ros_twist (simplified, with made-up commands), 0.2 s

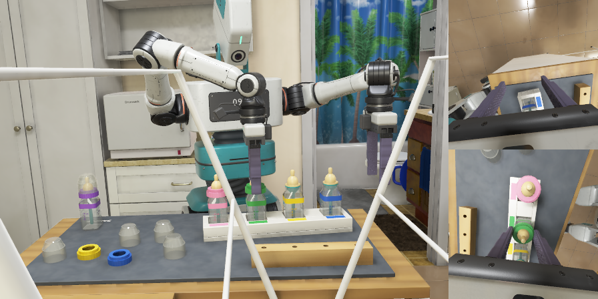R 475 -55 990, 0 0 -100, -98 22 0, 51. L 535 260 1002, 0 0 -100, 96 -26 0, 90. Base. Camera 1483 -352 1285, -96 21 -18, 22 97 -5

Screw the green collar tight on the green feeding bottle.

right_twist: {linear: {x: -0.004, y: 0.002, z: 0.000}, angular: {x: 0.01, y: 0.00, z: 1.60}}
right_gripper: {position: 0.063}
left_twist: {linear: {x: 0.000, y: 0.000, z: 0.000}, angular: {x: 0.00, y: 0.00, z: 0.00}}
left_gripper: {position: 0.090}
cmd_vel: {linear: {x: 0.000, y: 0.000}, angular: {z: 0.00}}
